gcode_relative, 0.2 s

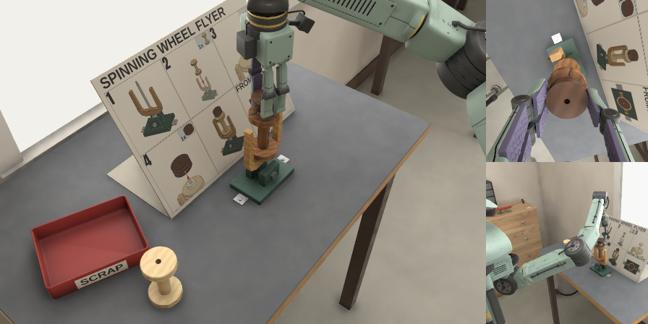R 767 -82 219, 0 0 -100, 89 -47 0, 46. Base. Camera 409 510 763, 40 -58 -72, -83 -56 -1

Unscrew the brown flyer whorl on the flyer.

G91 G1 X0.0 Y0.0 Z0.0 A0.0 B0.0 C23.7 S40.1
